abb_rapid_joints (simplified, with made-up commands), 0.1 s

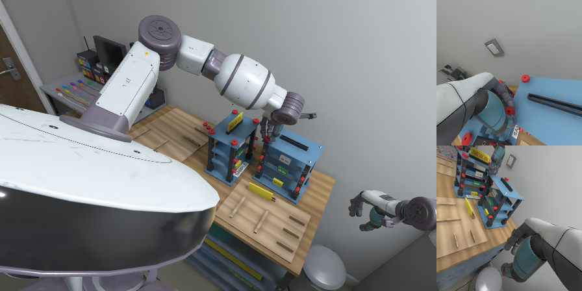R joints 119 59 -111 101 99 -40 -10, 732 -244 197, 1 0 -100, 67 74 1, 31, tips 22 32 153, 33 84 154, 9 83 154. L joints 135 31 -125 99 78 -86 123, 765 188 267, 0 1 -100, -54 -84 -1, 18, tips 22 -38 153, 33 -76 154, 9 -77 155. Torso joints 514. Base. Camera 68 -180 890, 54 51 -67, 72 -69 5
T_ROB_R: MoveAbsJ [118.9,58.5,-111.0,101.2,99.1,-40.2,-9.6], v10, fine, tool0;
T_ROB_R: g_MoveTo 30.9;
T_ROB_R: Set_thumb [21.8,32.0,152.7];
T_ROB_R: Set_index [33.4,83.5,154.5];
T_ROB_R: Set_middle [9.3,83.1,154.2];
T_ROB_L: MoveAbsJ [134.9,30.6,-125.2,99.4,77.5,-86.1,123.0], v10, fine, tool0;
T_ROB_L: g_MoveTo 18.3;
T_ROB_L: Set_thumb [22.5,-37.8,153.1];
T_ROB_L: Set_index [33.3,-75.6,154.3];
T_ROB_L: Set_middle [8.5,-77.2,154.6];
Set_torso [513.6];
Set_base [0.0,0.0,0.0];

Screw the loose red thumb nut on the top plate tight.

T_ROB_R: MoveAbsJ [119.0,58.5,-111.0,101.3,99.0,-40.3,-9.4], v10, fine, tool0;
T_ROB_R: g_MoveTo 30.7;
T_ROB_R: Set_thumb [21.7,32.2,152.6];
T_ROB_R: Set_index [33.4,83.4,154.5];
T_ROB_L: MoveAbsJ [136.6,37.6,-125.8,106.0,68.6,-72.1,103.5], v300, fine, tool0;
T_ROB_L: g_MoveTo 3.8;
T_ROB_L: Set_thumb [22.4,-51.4,149.1];
T_ROB_L: Set_index [32.4,-69.9,152.3];
T_ROB_L: Set_middle [8.3,-69.6,151.6];
Set_base [0.0,0.1,0.0];
